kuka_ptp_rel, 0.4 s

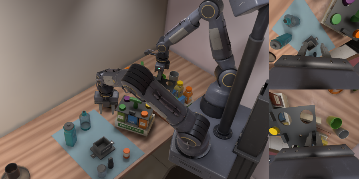R joints -26 31 -25 115 -12 38 -2, 412 -188 954, 1 -1 -100, 26 -97 1, 11. L joints 5 39 12 95 -34 54 -31, 499 196 961, 0 0 -100, -84 -54 0, 46. Torso joints 575. Base. Camera -133 1028 2092, 37 -63 -68, -85 -53 4

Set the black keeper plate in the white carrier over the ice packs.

R: PTP_REL {A1 3.24, A2 -3.35, A3 9.82, A4 8.06, A5 -10.43, A6 -2.61, A7 -27.00}
R: GRIP(0.1)
L: PTP_REL {A1 0.01, A2 0.04, A3 0.00, A4 -0.06, A5 0.00, A6 0.02, A7 -0.02}
